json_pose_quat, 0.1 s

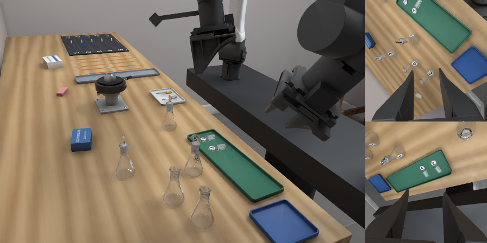R 314 -72 187, -2 36 -93, -54 -79 -29, 54. L 301 199 192, 26 -42 -87, -63 61 -49, 39. Camera 653 541 417, -39 -79 -47, -91 42 4
{"right": {"position": [0.314, -0.072, 0.187], "rotation": [0.173, -0.943, 0.278, 0.059], "gripper": 0.054}, "left": {"position": [0.301, 0.199, 0.192], "rotation": [0.044, -0.361, 0.896, -0.254], "gripper": 0.039}}

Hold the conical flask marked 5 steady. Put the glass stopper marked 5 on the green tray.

{"right": {"position": [0.324, -0.065, 0.183], "rotation": [0.172, -0.935, 0.298, 0.086], "gripper": 0.051}, "left": {"position": [0.306, 0.195, 0.190], "rotation": [0.076, -0.300, 0.918, -0.249], "gripper": 0.033}}
